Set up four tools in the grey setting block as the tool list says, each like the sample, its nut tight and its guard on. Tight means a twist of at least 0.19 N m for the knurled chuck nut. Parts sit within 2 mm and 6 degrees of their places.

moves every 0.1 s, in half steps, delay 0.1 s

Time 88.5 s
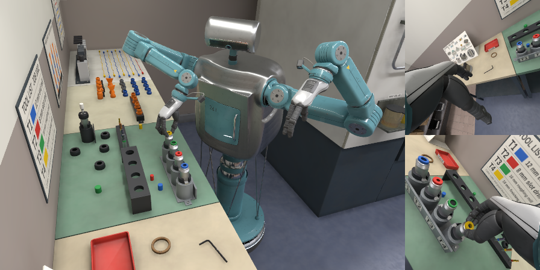C532 R474656501500600500422500438016t513531623i524561625m506563624e436585556 L576608439500600500565500576096t515512623i521394624m504394625e639614463

hold
Rt502509498i499496499m500496499
R500502502t499500500i501500500m500500501
Rt499499500i500501500m500501500
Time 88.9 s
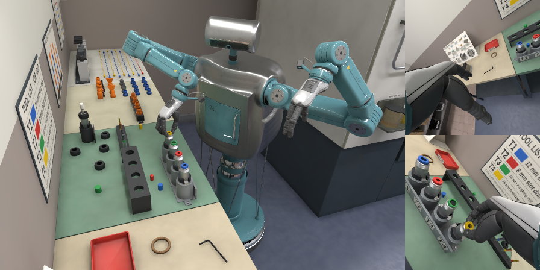C532 R474656501500600500422500438018t514530624i524562625m506563624e436585556 L576608439500600500565500576096t515512623i521394624m504394625e639614463

Rt499499499i500502500m500502500
Rt500499499i500502500m500503500
Rt500498500i500503500m500504501
Rt500497500i500503500m500506501
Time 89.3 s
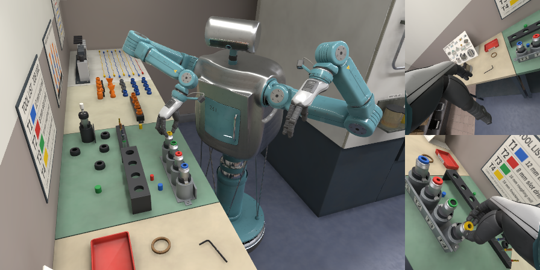C532 R474656501500600500422500438022t513527624i524565625m506564624e436585556 L576608439500600500565500576096t515512623i521394624m504394625e639614463

Rm500506501
Rt500499500m500506501
R500494498t501499500i500502500m500502500
R500482500i500503500
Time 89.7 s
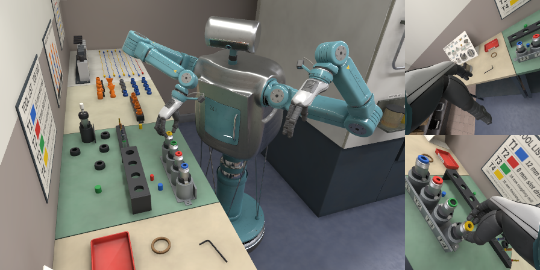C532 R474656501500600500422500438028t513525624i524567625m506570625e436585556 L576608439500600500565500576096t515512623i521394624m504394625e639614463

R492470504500502502500t502499501m501499501e501478518
R476462511500506502500t501499501m501500501
R453464522500512500500t501503501i500496501m501496501
R429476533500518500500t501503499i499499500m500499499
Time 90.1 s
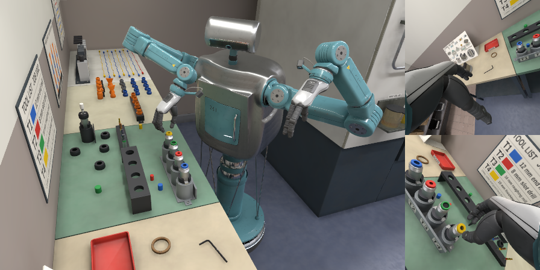C532 R469649503500600500419500441029t515525624i524569625m507569626e435582563 L577608439500600500565500576096t515512623i521394624m504394625e639614463

R410490542500522500500t501510498i499495499m500495498
R402500546500524500500t500502500i500498500m500499500e463516583
R400510548500524500500t500507499i500496500m500496500
R400516548500524500500t501510497i499494499m499494499
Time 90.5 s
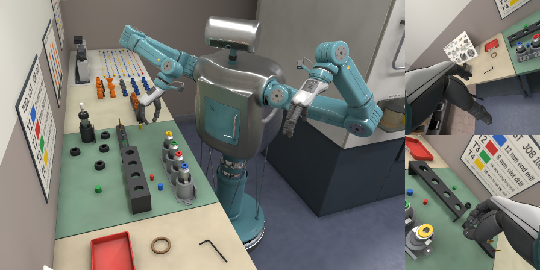C532 R447649514500600499410500457017t515533623i524564625m507564625e426585580 L576608439500600500565500576096t515512623i521394624m504394625e639614463

R400524548502524500500t500497500i500501500m500500501
R402530546502524502500t500493502m500502501e479536569
R408536542500522502500e488532560
R420542537500520502500e488536550
